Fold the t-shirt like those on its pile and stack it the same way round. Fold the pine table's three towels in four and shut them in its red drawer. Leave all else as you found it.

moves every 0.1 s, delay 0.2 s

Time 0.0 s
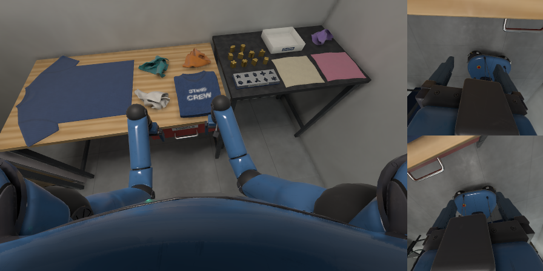C562 R520679353500600500600500501094e546642280 L438682344500600500600500501094e447646268 E499562

hold
E510498
E534495
E567489
E598484
E620480
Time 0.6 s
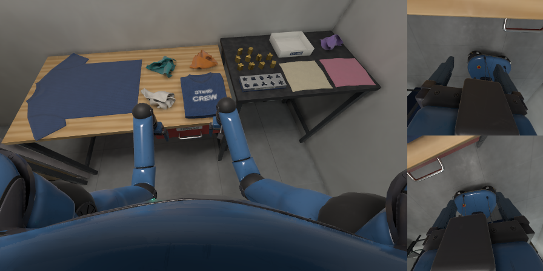C561 R535679349500600500599500488094e551642274 L452682351500600500599500488094e451646274 E507561

E627479
E618481
E593485
E558491
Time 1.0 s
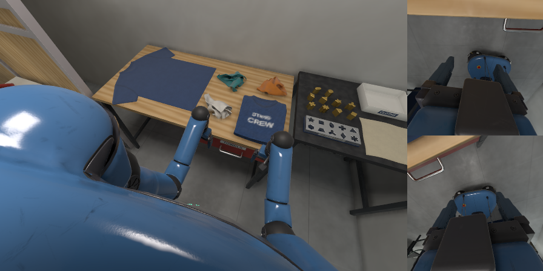C555 R592681311500600500576500435094e564643239 L524684358500600500576500435094e481647295 E540556

hold
hold
hold
hold
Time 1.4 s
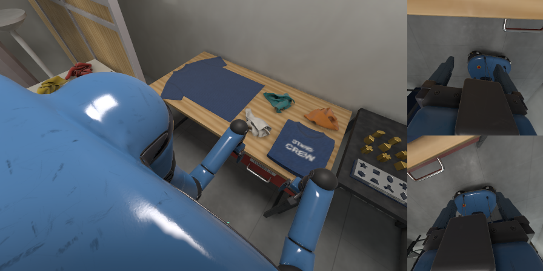C554 R602681297500600500566500425094e564644230 L541684353500600500566500425094e490648297 E549554

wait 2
E499500
E485503
E457508
E424513
E395518
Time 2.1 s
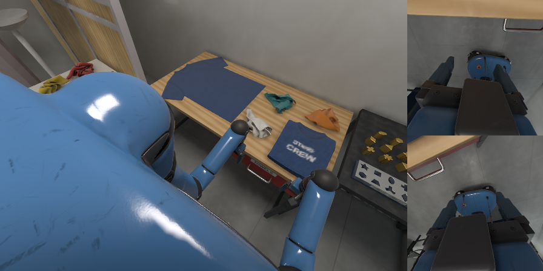C554 R598681303500600500571500429094e564644234 L534684356500600500571500429094e486647296 E545555

E377522
E375522
E389520
E418515
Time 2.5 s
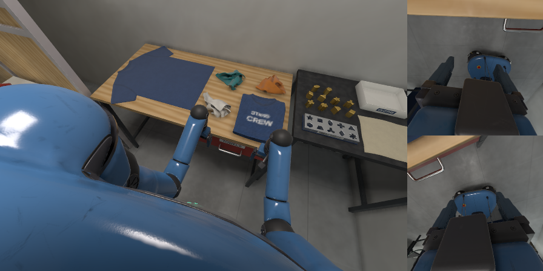C559 R561680337500600500593500465094e559642261 L481683359500600500593500465094e462646285 E521559

E453508
hold
hold
hold
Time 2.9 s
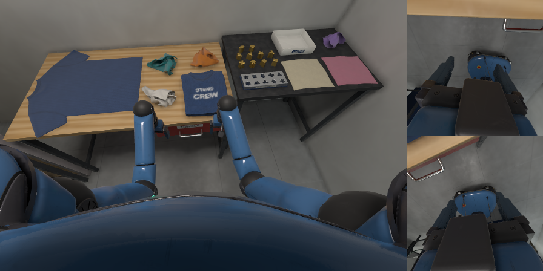C562 R522679352500600500600500499094e547642279 L440682345500600500600500499094e447646269 E500563

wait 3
R500499500 L500499500
R500494500e500495500 L500494500e500495500
R500487500e500487500 L500487500e500487500
R500481500e500481500 L500481500e500481500
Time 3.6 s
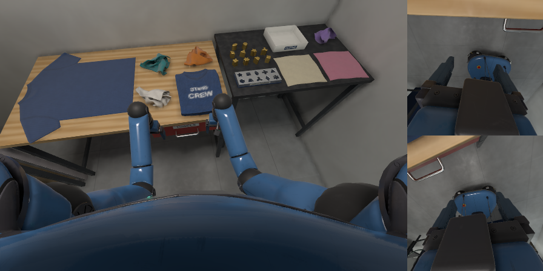C562 R522679353500600500600500500094e546641280 L439682345500600500600500500094e447645269 E500563

R500476499e500479501 L500476499e500479501
R500474499e500479501 L500475499e500479501
R500477500e500479501 L500477500e500480501
R500480500e500480500 L500480500e500480500
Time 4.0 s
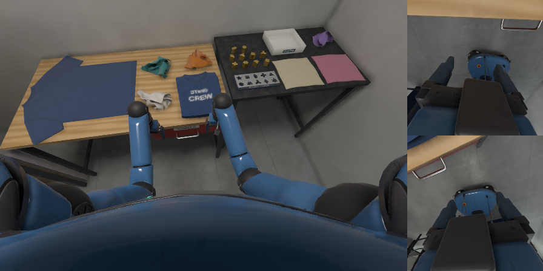C562 R522678353500600500600500500094e546640280 L439680345500600500600500500094e447644269 E500563

R500480500e500480500 L500480500e500480500
R500480500e500480500 L500480500e500480500
R500480500e500480500 L500480500e500480500
R500481500e500480500 L500481499e500480499
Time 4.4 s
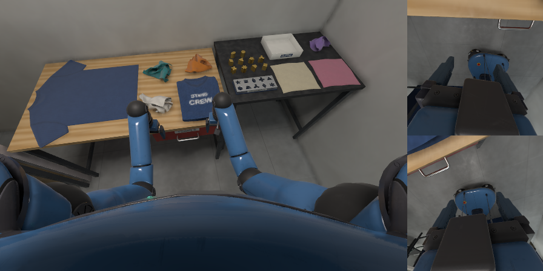C562 R522677353500600500600500500094e546640280 L439680345500600500600500500094e447644269 E500563

R500484500e500480499 L500483499e500480499
R500489500e501484498 L500489500e500483498
hold
hold
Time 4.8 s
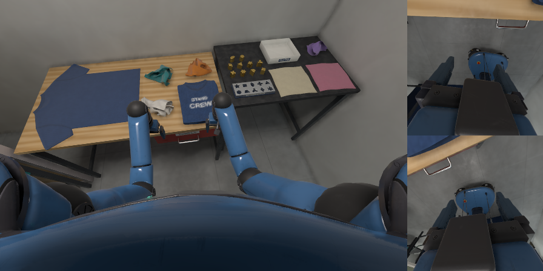C562 R522678353500600500600500500094e546641280 L439681345500600500600500500094e447645269 E500563

hold
R500499500
hold
hold
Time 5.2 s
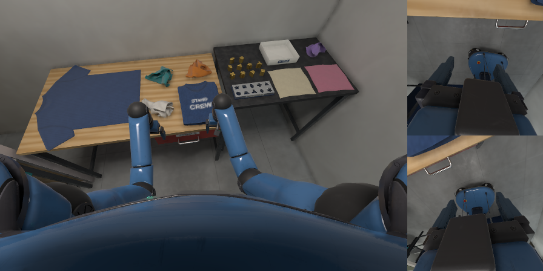C562 R522679353500600500600500500094e546642280 L439682345500600500600500500094e447645269 E500563

B501504501
B503511501
B504517502
B506523503
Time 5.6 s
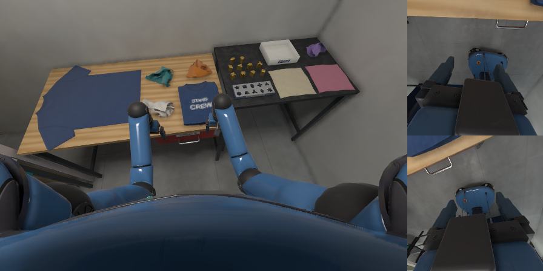C562 R521679353500600500600500500094e545642280 L438681345500600500600500500094e446646269 E500563

B507530504
B509536504
B510540505
B511545506
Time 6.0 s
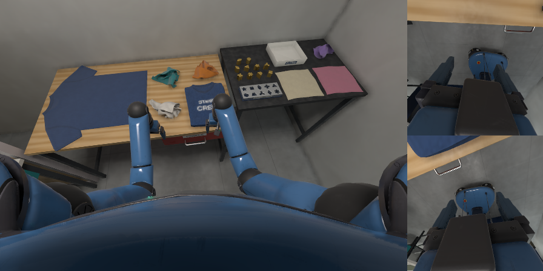C562 R521679353500600500600500500094e546642280 L439682345500600500600500500094e447645269 E500563

B512550506
B513555506
B514559507
B515562508
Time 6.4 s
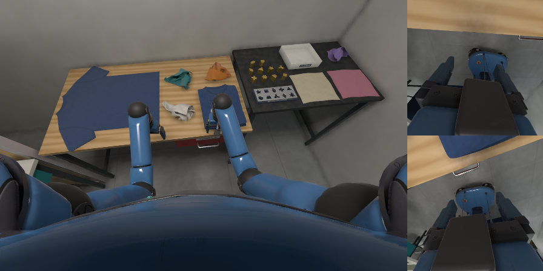C562 R521679353500600500600500500094e546642280 L438682345500600500600500500094e446646269 E500563

B516564508
B516566508
B516567508
B516568509
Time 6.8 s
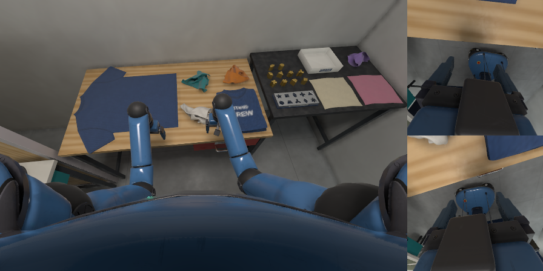C562 R522679353500600500600500500094e547642280 L439682345500600500600500500094e447645269 E500563

B516569509
B516568508
B516567508
B516566508
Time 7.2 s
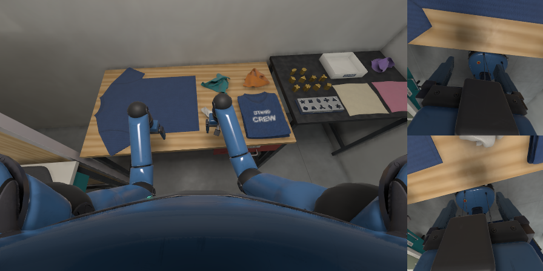C562 R522679353500600500600500500094e547642280 L439682345500600500600500500094e447645269 E500563

B516564508
B515561508
B514557507
B513553506
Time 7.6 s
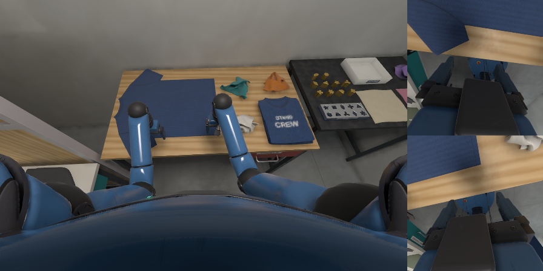C562 R522679353500600500600500500094e547642280 L439682345500600500600500500094e447645268 E500563

B512549506
B510545506
B509539505
B508533504
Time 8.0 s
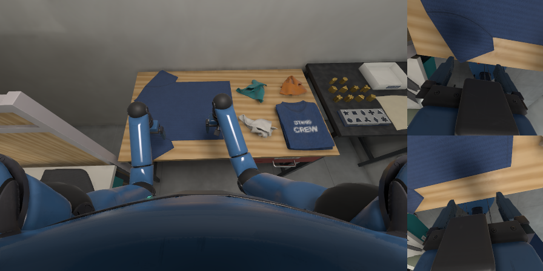C562 R522679353500600500600500500094e547642280 L439682345500600500600500500094e448645268 E500563

B507528504
B506522503
B504515502
B502508501
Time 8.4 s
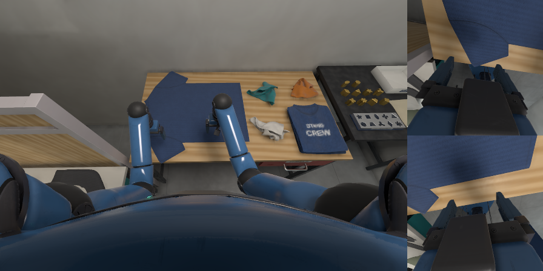C562 R522679353500600500600500500094e548642279 L439682345500600500600500500094e449645268 E500563

hold
hold
hold
hold
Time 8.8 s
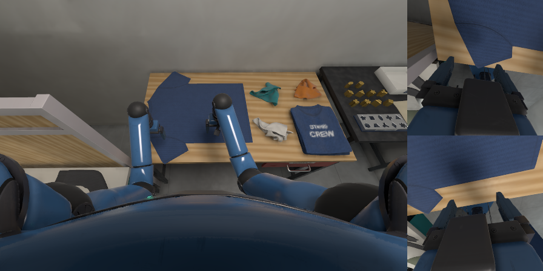C562 R522679353500600500600500500094e547642280 L439682345500600500600500500094e447645269 E500563

hold
R503500501500497500500 L499500499500502500500
R510500502500494500495 L501500498500505500495
R518500502500492500500 L503500497500509500500
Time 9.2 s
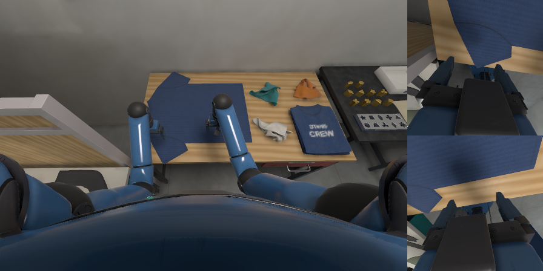C562 R523679353500600500600500501094e547642280 L439682345500600500600500498094e447646268 E500563

R523501503500489500491 L504501496500512500491
R526502504500486500500 L504502495500514500500
R527503504500484500490 L504504494500515500495
R527504504500483500500 L503505494500516500500
